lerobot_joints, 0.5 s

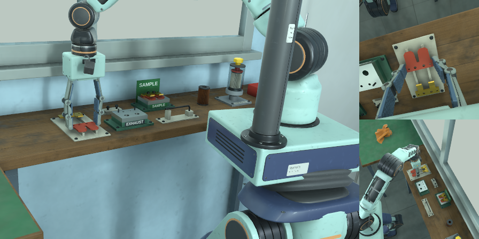R joints -32 42 22 97 -22 45 52, 383 390 33, 1 0 -100, -22 98 0, 68. Torso joints 316. Camera -705 610 454, 85 -40 -35, -39 -92 8
{"j1.pos": -31.8, "j2.pos": 42.3, "j3.pos": 22.4, "j4.pos": 96.5, "j5.pos": -22.0, "j6.pos": 45.1, "j7.pos": 51.8, "grip.pos": 49, "t1.pos": 316.2}

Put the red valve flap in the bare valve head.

{"j1.pos": -24.8, "j2.pos": 35.9, "j3.pos": 25.5, "j4.pos": 100.6, "j5.pos": -20.6, "j6.pos": 47.6, "j7.pos": 47.2, "grip.pos": 47, "t1.pos": 316.2}
